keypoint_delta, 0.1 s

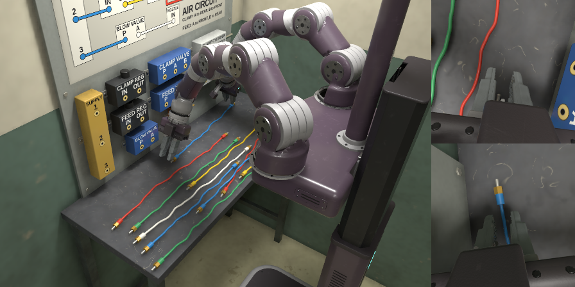R 83 811 1439, 12 89 43, 87 12 -49, 22. L -145 808 1037, -29 90 -34, -86 -9 50, 22. Base. Camera 1693, 2 59 81, 100 -3 0

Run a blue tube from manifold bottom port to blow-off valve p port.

R509504532500502497500501497 L516506538495500503504502500 B500500500
